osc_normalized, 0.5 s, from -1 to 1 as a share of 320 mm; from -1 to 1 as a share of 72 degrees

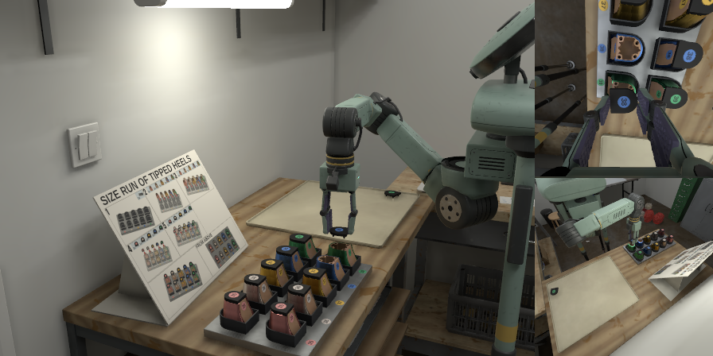R 480 211 979, 0 -1 -100, 99 11 0, 42. Base. Camera 82 1337 1451, 44 -85 -29, -89 -46 -2

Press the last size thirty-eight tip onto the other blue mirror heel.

[0.001, 0.140, -0.001, 0.001, 0.005, -0.057, 0.45, 0.000, 0.000, 0.000]
